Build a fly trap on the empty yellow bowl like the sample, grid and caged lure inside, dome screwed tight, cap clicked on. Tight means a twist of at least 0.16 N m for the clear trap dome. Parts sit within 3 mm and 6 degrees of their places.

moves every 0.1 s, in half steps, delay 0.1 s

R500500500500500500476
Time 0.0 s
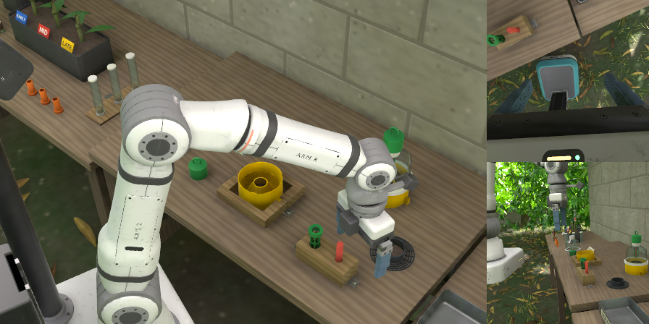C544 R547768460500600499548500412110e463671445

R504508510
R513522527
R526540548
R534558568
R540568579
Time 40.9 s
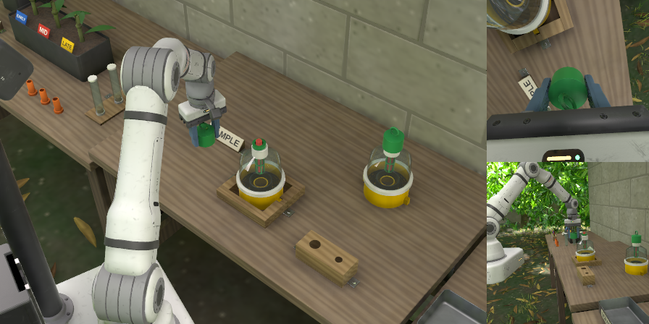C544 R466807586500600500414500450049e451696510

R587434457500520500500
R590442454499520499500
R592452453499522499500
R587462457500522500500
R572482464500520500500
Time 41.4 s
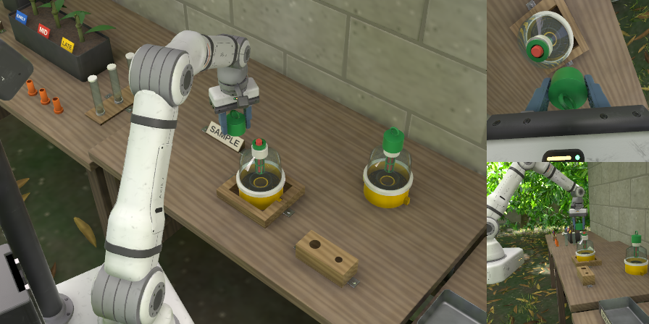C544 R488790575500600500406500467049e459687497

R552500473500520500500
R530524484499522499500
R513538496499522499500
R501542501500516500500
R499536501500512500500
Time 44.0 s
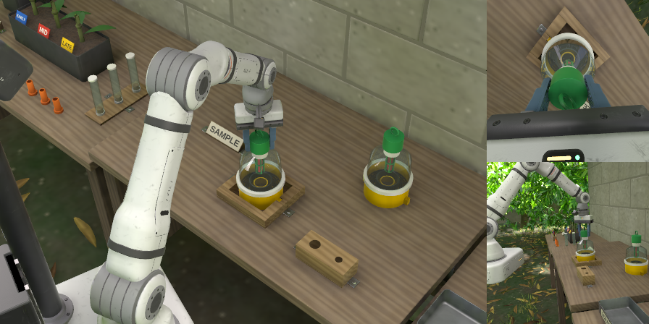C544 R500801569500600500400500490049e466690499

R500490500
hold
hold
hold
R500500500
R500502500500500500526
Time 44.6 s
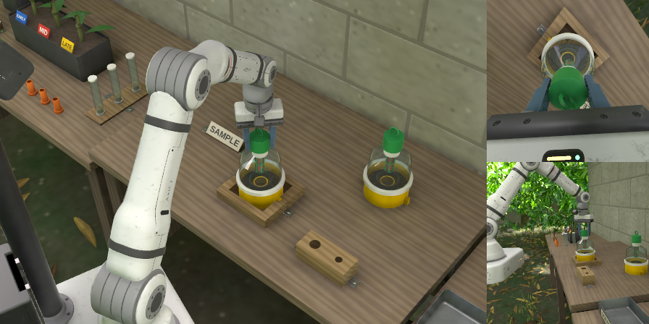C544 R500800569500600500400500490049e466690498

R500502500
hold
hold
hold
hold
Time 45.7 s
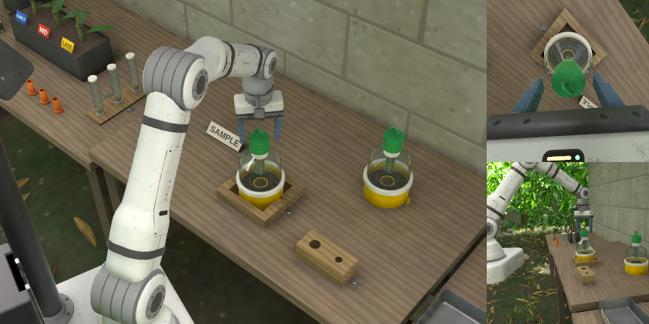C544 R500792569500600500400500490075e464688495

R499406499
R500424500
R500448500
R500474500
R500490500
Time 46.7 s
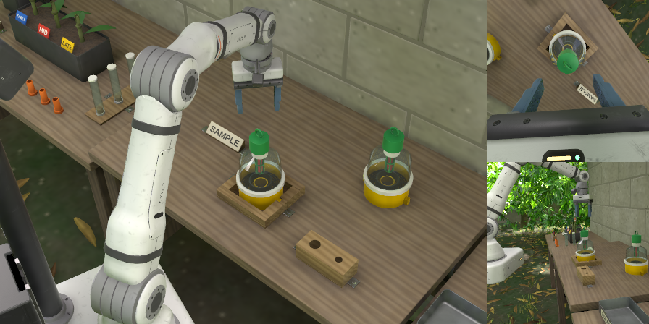C544 R500770569500600500400500490075e461683489

hold
hold
hold
hold
hold
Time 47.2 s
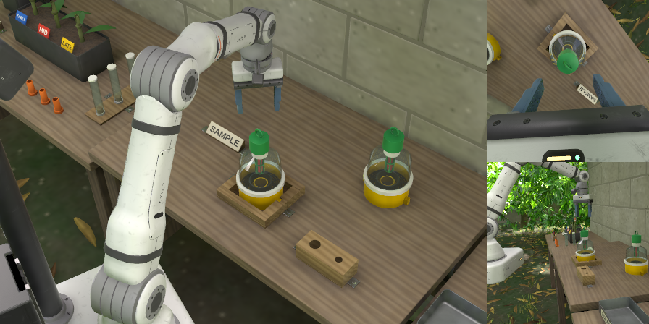C544 R500770569500600500400500490075e461683489

done
